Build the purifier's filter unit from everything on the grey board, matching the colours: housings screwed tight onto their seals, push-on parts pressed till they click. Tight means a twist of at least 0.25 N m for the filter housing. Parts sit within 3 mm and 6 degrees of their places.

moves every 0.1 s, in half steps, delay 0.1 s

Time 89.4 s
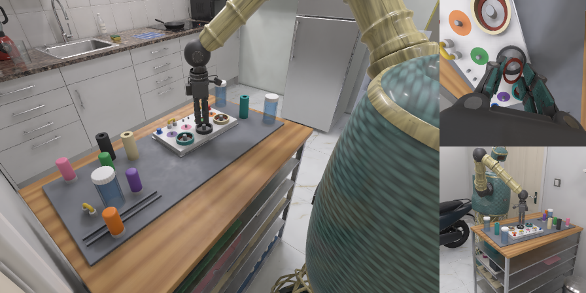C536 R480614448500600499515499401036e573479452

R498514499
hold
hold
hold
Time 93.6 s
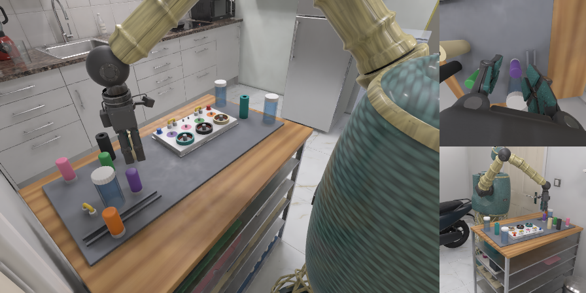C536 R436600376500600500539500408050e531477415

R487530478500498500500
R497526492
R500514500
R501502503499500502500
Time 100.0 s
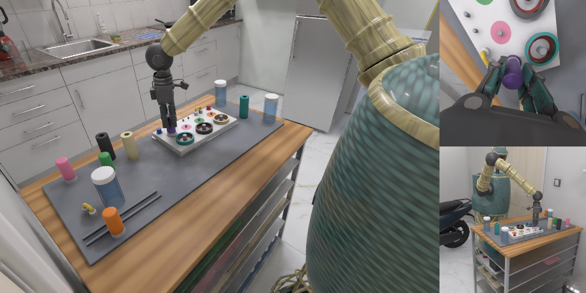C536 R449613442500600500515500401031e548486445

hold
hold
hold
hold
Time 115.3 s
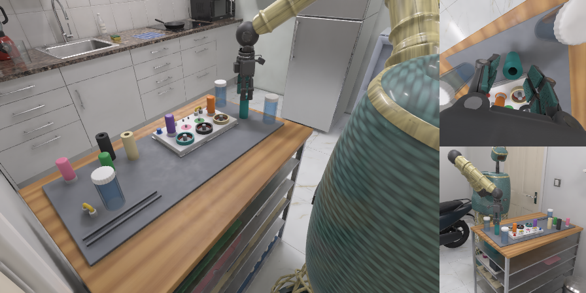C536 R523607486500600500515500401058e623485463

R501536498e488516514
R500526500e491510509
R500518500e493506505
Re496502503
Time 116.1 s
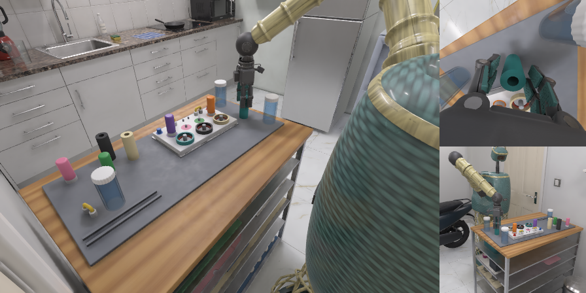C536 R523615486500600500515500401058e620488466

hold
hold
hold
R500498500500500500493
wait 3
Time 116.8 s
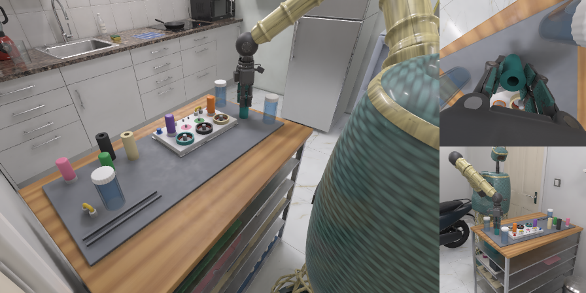C536 R523615486500600499515499401038e620488466

R499484497
R496468495
R484450483
R467438468e490474479
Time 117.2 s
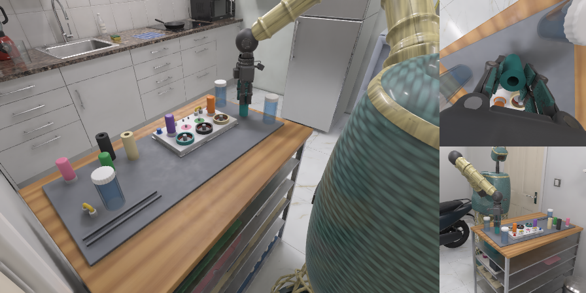C536 R522611485500600499515499401038e621487465

R447438450e471470478
R433448437e449468476
R427462431e438470475
R424468428e432474474
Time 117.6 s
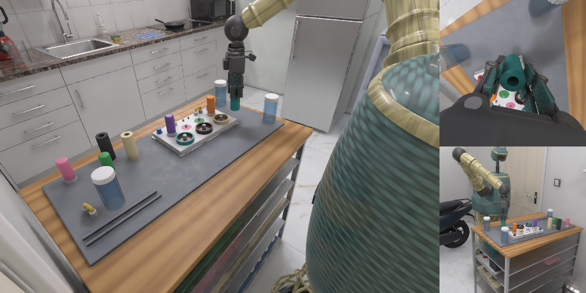C536 R510599474500600500515500401038e614480460

R423474427e428478474
R421480426e426480474
R419486425e424484473
R419490425e422488472
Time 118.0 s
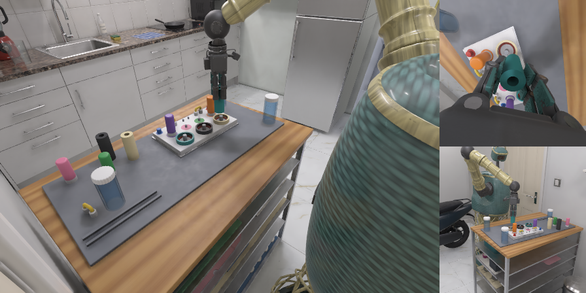C536 R493594458501600500515500401038e598474454

R419494425e421490471
R421498426e419492470
R421506426e417498469
R425512431e421504471
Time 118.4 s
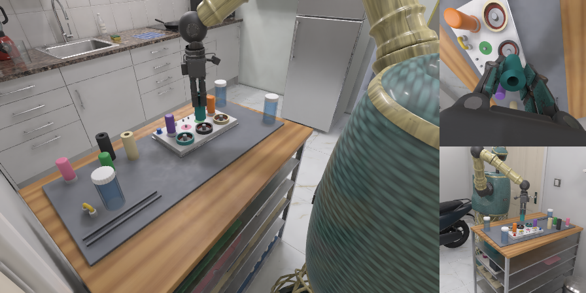C536 R476593442501600500515500401038e580471447

R439524444
R456532459
R477534479
R495528493
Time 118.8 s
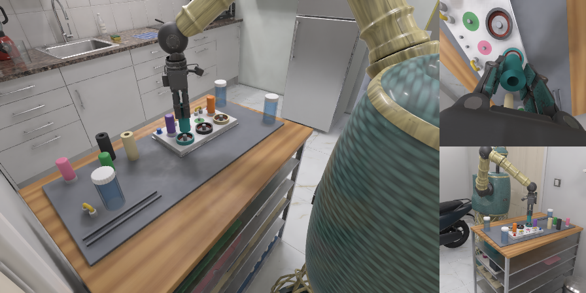C536 R464599431501600500515500401038e564473441

R500514500
R502504501
hold
hold
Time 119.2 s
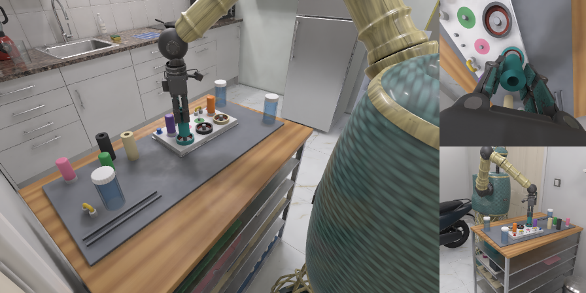C536 R464601431500600499515499401038e562474441

hold
R500500500
R499502502
R499506502
R500510500
R500512500
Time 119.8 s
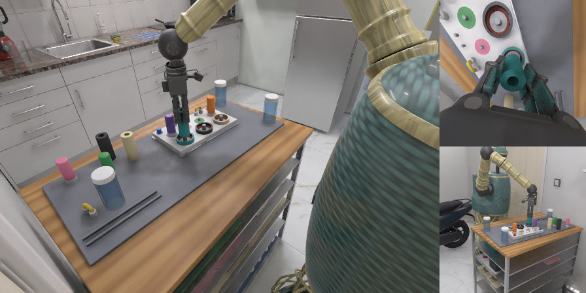C536 R464602431500600499515499401038e561474441

R500512500
R500510500
R501510498
R501510498
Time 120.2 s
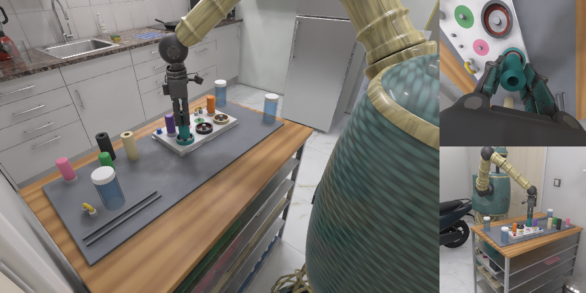C536 R464605431500600499515499401038e560475442

R500510500
R500510500
R500510500
R498510499
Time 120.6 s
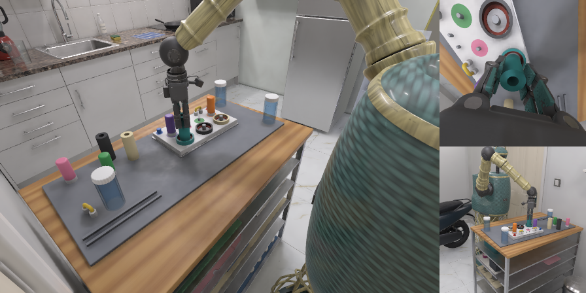C536 R464607431500600499515499401038e559476442

R498510499
R500512500e496508507
R500500500
hold
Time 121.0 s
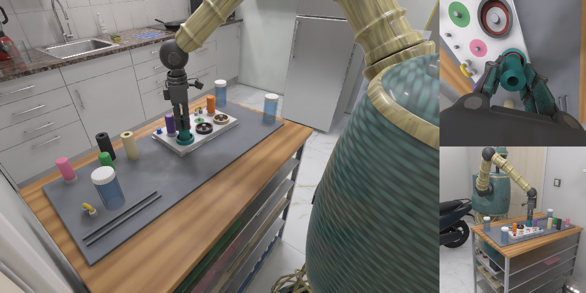C536 R464609431500600500515500401038e558477442

hold
hold
hold
hold
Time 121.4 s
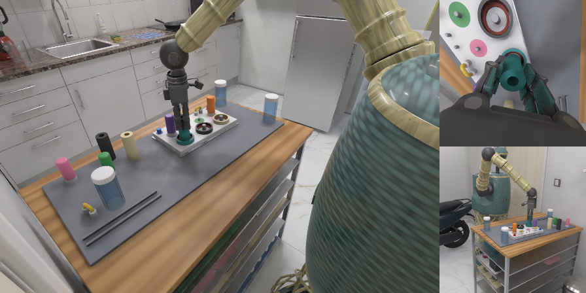C536 R464609431500600500515500401038e558477442

R501500498500500500510
hold
hold
hold
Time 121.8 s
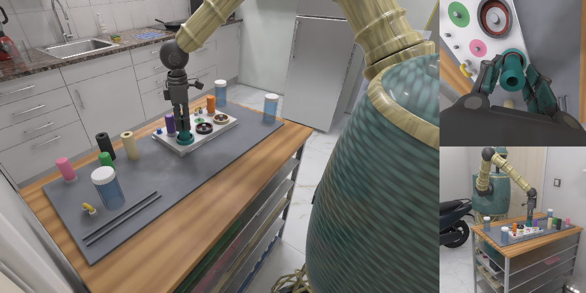C536 R464609431500600500515500401048e558477442

R500498500
R500490500
R500478500
R498458495500498500500
R495440488500496500500
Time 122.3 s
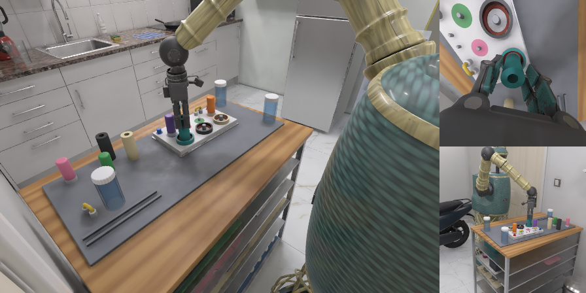C536 R464606431500600499516499401048e559476442

R482434469500490500500
R467442445501484498500
R454454427501478498500
R451466416500474500526
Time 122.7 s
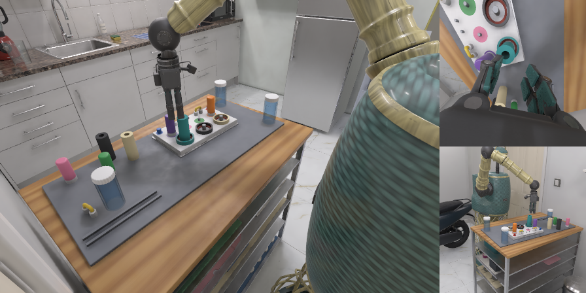C536 R458593423500600500525500403048e561472438

R450474414500472500500e455504473
R448480413500472500500
R446490412500472500500
R446494412499472502500
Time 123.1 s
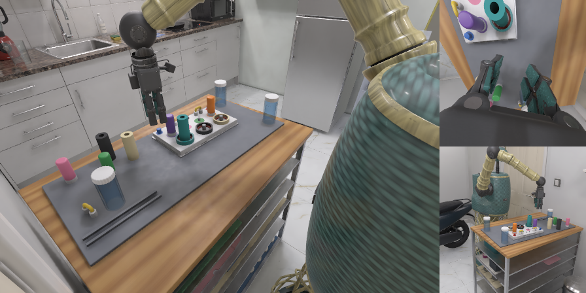C536 R447587404501600500544500410048e551472431

R449496411499472502500e447518471
R449498411498472499500
R446504412498472499500
R446510412499472502500
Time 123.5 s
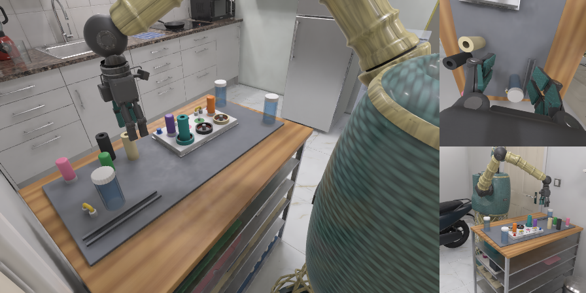C536 R435587385501600500562499422074e538475423

R448514413499472502500e440528463
R451520415499472502500e439534462
R458530432499478502500e447532467
R468538448499484502500e457530474
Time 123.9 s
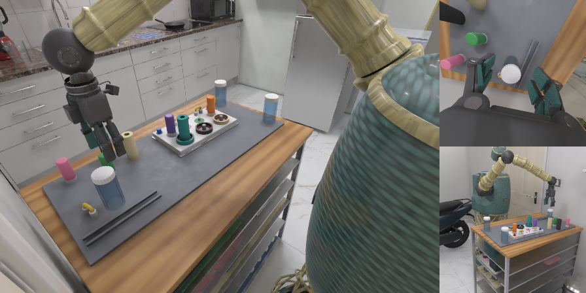C536 R424590366501600500577499437074e525481414

R483534471499490502500e470524485
R496530489e484514496
R500518500e495506502
Re497504501
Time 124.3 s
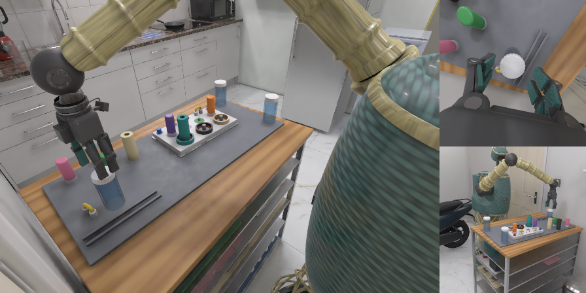C536 R421597361500600500581500441074e518486410

hold
hold
R500506500
R500516500
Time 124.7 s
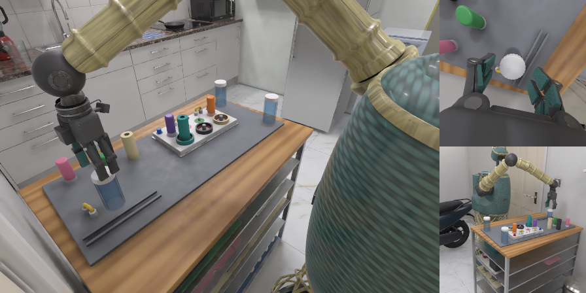C536 R421598361500600500581500441074e518487410

R500528500
R500534500
R500536500
R500534500
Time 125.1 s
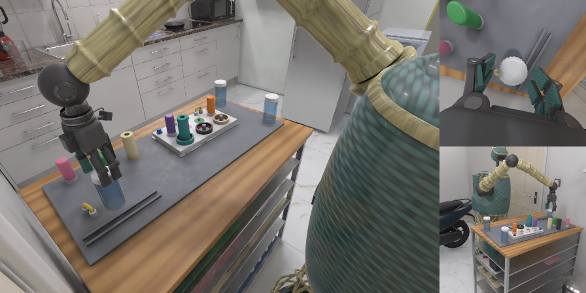C536 R421604361500600500581500441074e516489410

R501526498
R500516500
R500506500
R500502500
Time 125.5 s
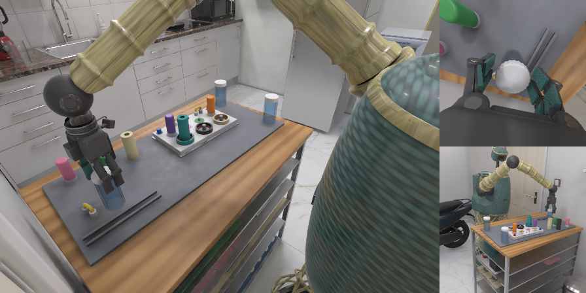C536 R421609361500600500581500441074e514491409

R500500500502500501470
hold
hold
hold
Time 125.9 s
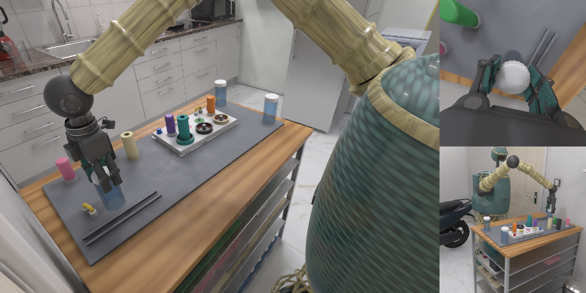C536 R421609361500600500581500441054e514491409

hold
hold
R500486500e503500508
R503472504
R512454520500494500500
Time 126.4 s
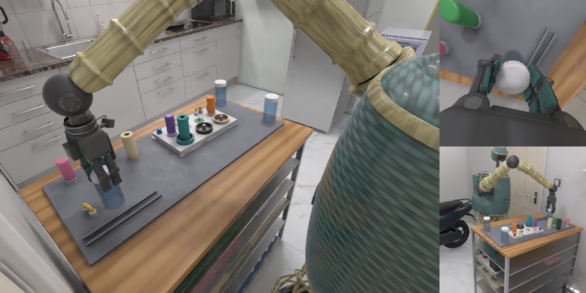C536 R421608361500600500581501441054e514491409

R524442537500486500500
R534438556498478499500
R543442569499474497500
R547448575501472498500e563484570
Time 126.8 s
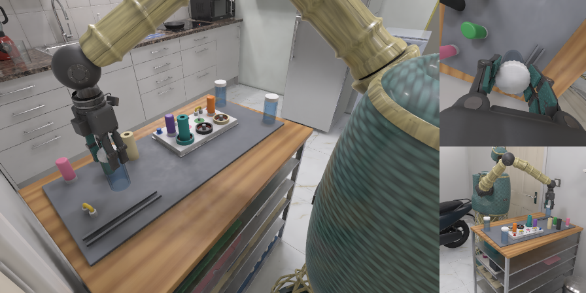C536 R427596371499600500588501452054e522486417

R547450575501472498500e565490571
R548452578501470498500e567494570
R547456580501470498500
R550460582501470498500
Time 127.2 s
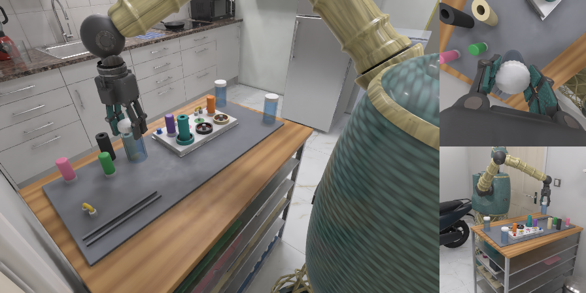C536 R436586385500600500595500469054e537483432

R550460582500470500500
R550462582500470500500e573508564
R549464584501468498500e571514563
R549470585501468498500e571516559
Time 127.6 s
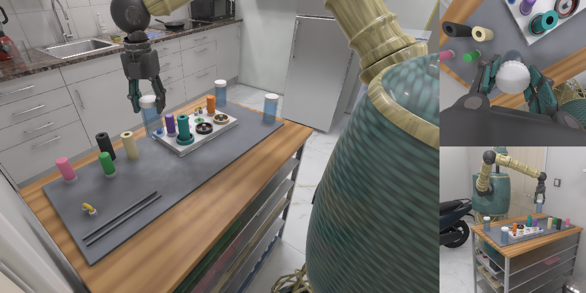C536 R448577405499600500600501495054e554483446

R551472584501468498500e571518554
R550478582501470498500e569522551
R547486575501472498500e562524545
R536502561501478498500
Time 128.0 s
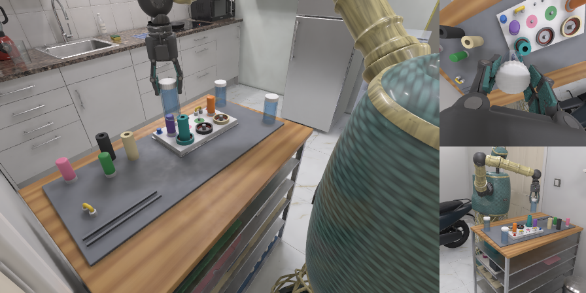C536 R459571424499600500598501518054e570487459

R526514542501484498500
R512522520
R502524505500496500500
R500514500
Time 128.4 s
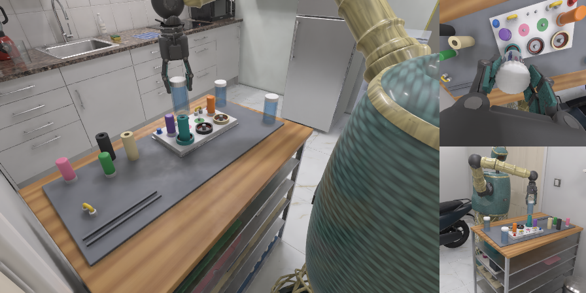C536 R464575431500600500596500528054e577491464

R501504498
hold
hold
R498512499
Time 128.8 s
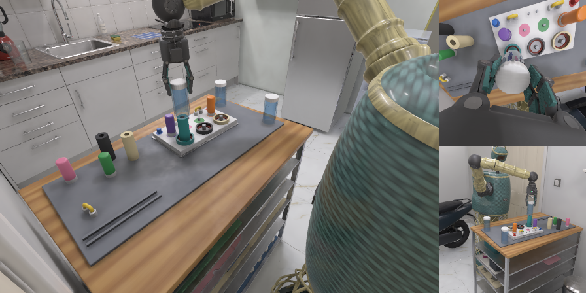C536 R464576431500600500596500529054e577492465

R497528501
R498550499
R498566499e483522512
R500570500e482526513
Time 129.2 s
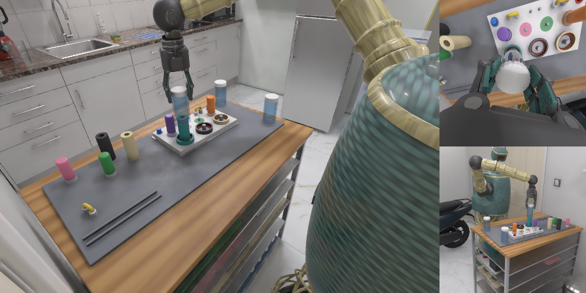C536 R464584431500600500596500529054e575494466

R500564500e483524512
R501546498e487518507
R501530498e491512504
Re497504501
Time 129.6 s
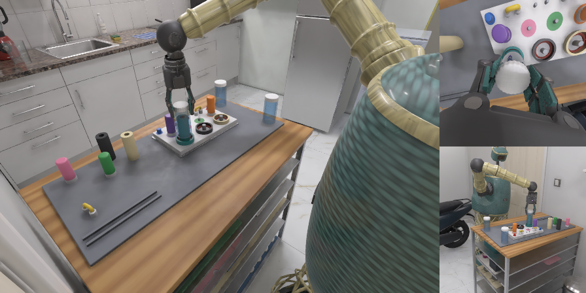C536 R464597431500600500596500529054e571499468

R500502500
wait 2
R501498498
R501500498
R501502498
R501506498
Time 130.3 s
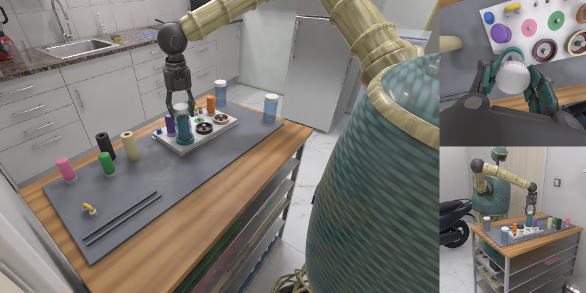C536 R464598431500600500596500529054e571499468

R501508498
R501510498
R500510500
R500498500
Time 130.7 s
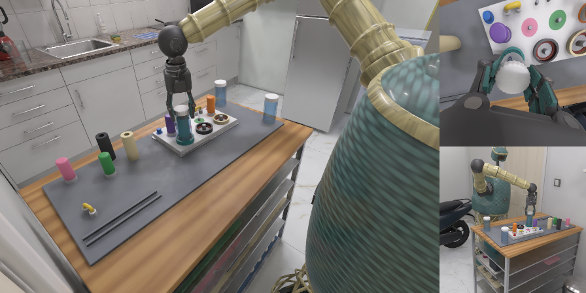C536 R464600431500600500596500529054e571499468

hold
hold
hold
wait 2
R500498500500544500500
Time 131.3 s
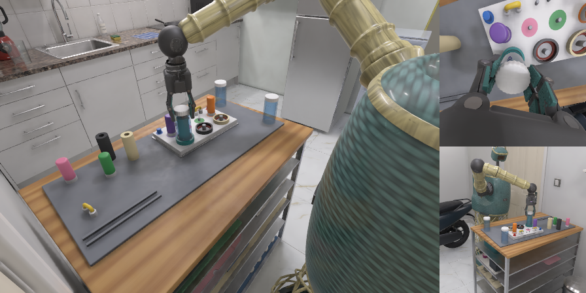C536 R464600431500600500596500529054e571499468

R500498500500586500500e492464471
R499498497501600498500
R501498498501600498500e490458463
R501498498501600498500
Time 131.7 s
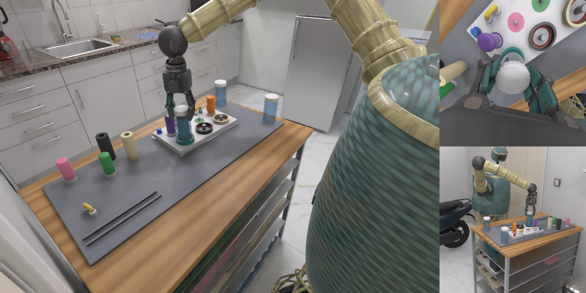C536 R464600431500600500598500478054e569493463

R500498500501600498500
R501498498499600497500e485456454
R501498498499600497500
R501498498498600499500e482458448
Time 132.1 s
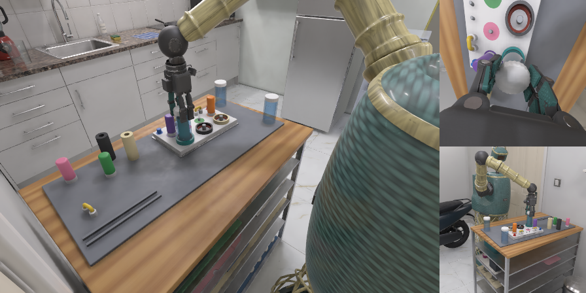C536 R464600431500600500555500417054e567483454

R501498498498602499500
R501498498498602499500e478460442
R499498497498600499500
R499498497496600498500
